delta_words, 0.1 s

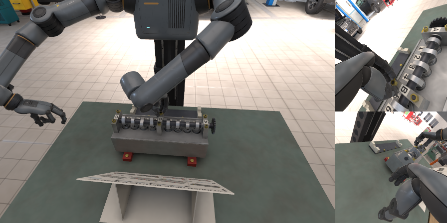R -504 520 487, 0 100 -1, 97 0 25, 72, tips 17 2 124, 28 91 125, 6 91 125, -13 40 67. L -40 506 527, 1 100 0, -57 1 -82, 18, tips 16 -30 123, 25 -64 125, 6 -65 125, -13 -41 66. Base. Camera 704, -1 69 72, 100 2 0

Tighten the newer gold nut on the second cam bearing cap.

R right 0 close 1t500500500i500500500m500500500r500500500 L right 1 away 1 ccw 26 open 1t500500500i500500500m500500500r500500500 B500500500
